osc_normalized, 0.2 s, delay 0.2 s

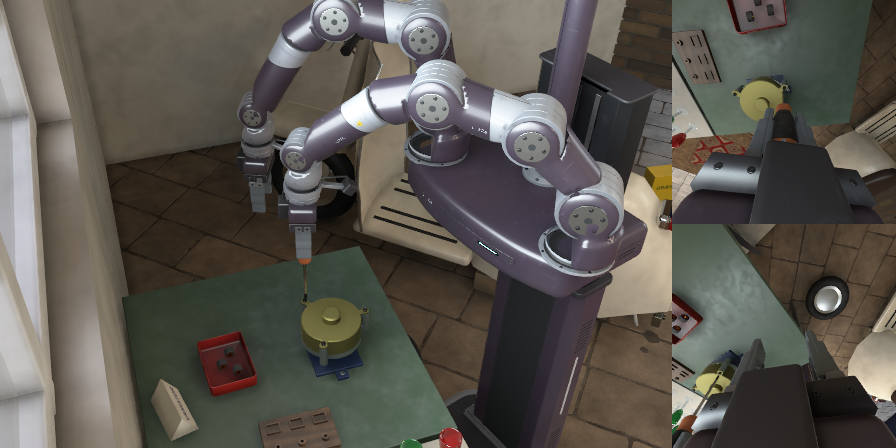R 340 -430 201, 0 0 -100, -66 -76 0, 60. L 381 -193 250, 0 -1 -100, -55 -83 0, 30. Base. Camera 979 790 1246, -44 -64 -63, -83 56 0

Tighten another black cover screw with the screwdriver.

[0.000, 0.000, 0.000, 0.000, 0.000, 0.000, -0.27, 0.002, 0.001, -0.001, 0.003, 0.002, 0.710, 0.57, 0.000, 0.000, 0.000]
